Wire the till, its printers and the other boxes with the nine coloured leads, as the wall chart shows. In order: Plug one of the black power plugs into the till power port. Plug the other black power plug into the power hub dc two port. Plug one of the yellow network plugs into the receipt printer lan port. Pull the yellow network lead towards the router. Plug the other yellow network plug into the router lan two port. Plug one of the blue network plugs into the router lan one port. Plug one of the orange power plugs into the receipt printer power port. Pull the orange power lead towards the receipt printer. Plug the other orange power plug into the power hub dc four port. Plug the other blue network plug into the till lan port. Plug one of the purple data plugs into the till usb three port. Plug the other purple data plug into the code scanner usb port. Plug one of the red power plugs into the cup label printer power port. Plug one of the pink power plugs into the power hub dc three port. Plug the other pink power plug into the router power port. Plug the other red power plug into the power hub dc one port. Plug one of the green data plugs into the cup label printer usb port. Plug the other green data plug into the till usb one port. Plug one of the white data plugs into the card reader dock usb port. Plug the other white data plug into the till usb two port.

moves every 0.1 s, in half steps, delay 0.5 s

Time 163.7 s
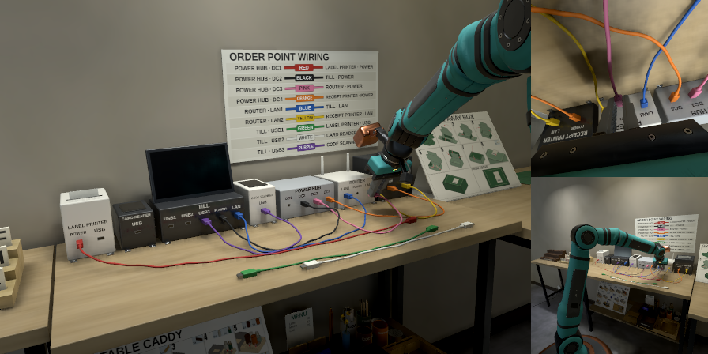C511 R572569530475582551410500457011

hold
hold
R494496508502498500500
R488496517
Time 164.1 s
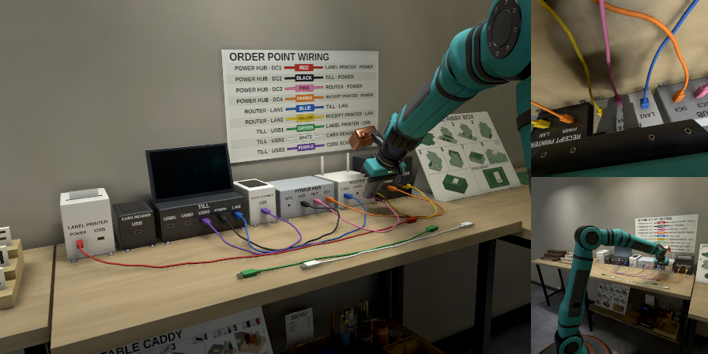C511 R570571534474582551410500456011

R483496524
R484498526502500501500
R485498526
R485498526
R487500524
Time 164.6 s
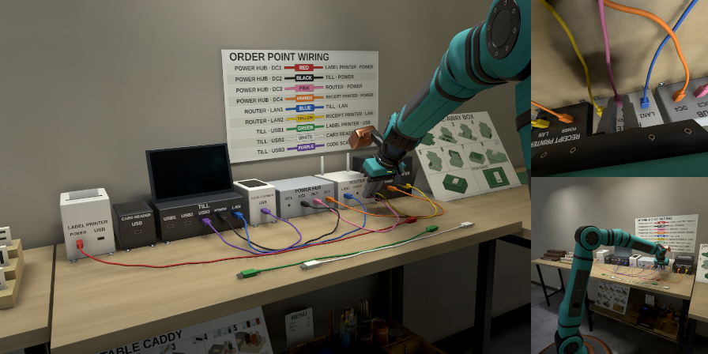C511 R569571534474582551411500455011

R488502519
hold
hold
hold
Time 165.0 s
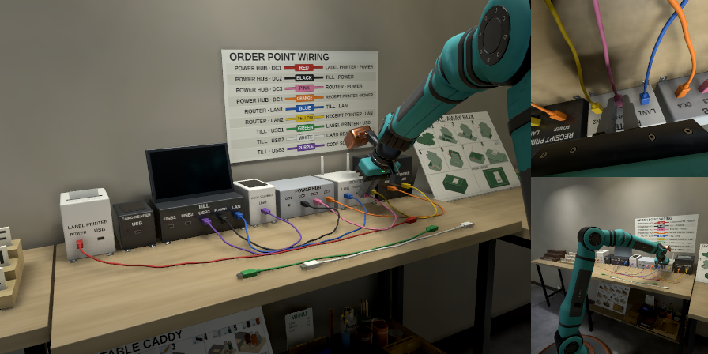C511 R567571539474581552411500455011

R494502510
R493502512
hold
hold
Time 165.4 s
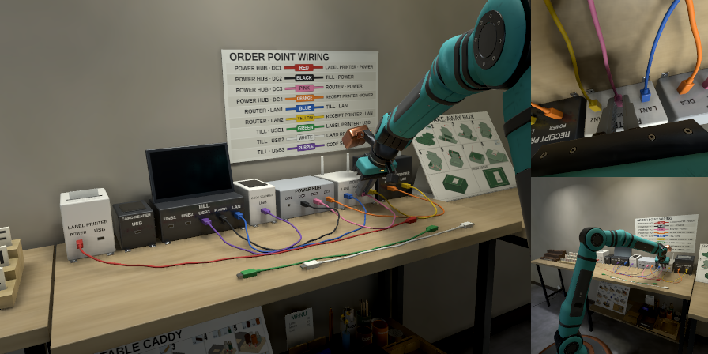C511 R566571541474581552411500455011

hold
R494500508
R497500503
R498498499
R499498496
R499498494
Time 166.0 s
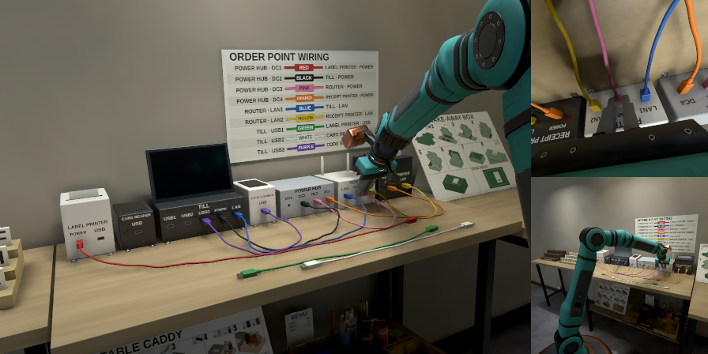C511 R566571541474582551411500455011

hold
hold
hold
R499498496500498500517
hold
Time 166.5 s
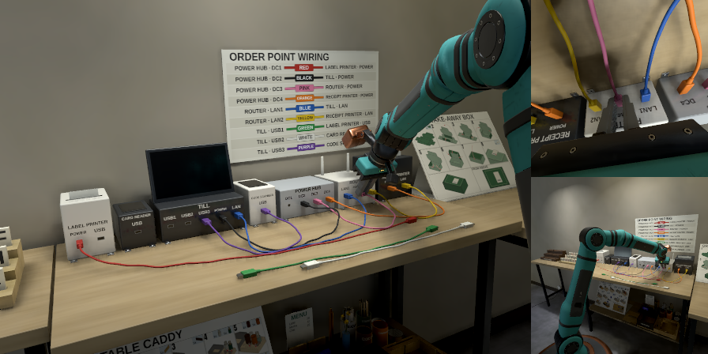C511 R566571541474581552411500455011

R499496496
hold
R504488489500502500500
R511472475500504500500
R522456452500512500490
